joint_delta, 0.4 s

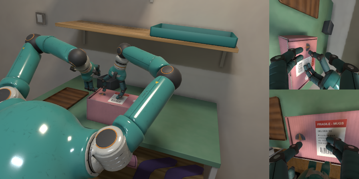R joints 150 47 -88 84 123 -80 148, 521 41 148, 1 25 -97, 18 -95 -25, 64, tips 0 -41 146, 12 40 147, -12 40 146. L joints 153 61 -74 132 -96 108 110, 466 100 211, 73 16 -66, 65 13 75, 59, tips 0 39 145, 12 -38 147, -12 -37 147. Torso joints 277. Base. Camera -338 -497 595, 83 40 -38, 46 -88 9

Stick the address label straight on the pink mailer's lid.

R508539502602498533557504t500500500i500503500m500505502 L479698529533500462337501t500500500i500500500m500500500 B500500500
